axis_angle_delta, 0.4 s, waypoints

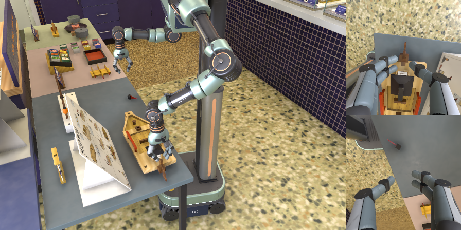R 364 -270 169, 0 0 -100, 100 2 0, 35, tips 0 -27 145, 12 25 146, -12 25 146. L 227 486 130, -6 4 -100, 95 31 -5, 24, tips 0 21 145, 12 -20 146, -12 -20 147. Base. Camera 306 1401 1024, -12 -80 -59, -99 16 -2

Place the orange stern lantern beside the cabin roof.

right position: 0.0 0.0 0.0; gripper: 3.5; thumb: 0.0 0.0 0.0; index: 0.0 0.0 0.0; middle: 0.0 0.0 0.0
left position: 2.7 -2.7 4.2; rotation: -0.03 -0.06 1.00 24.0; gripper: 5.0; thumb: 0.0 1.3 0.0; index: 0.0 -1.3 0.0; middle: 0.0 -1.2 -0.1
base: 0.0 0.0 0.0
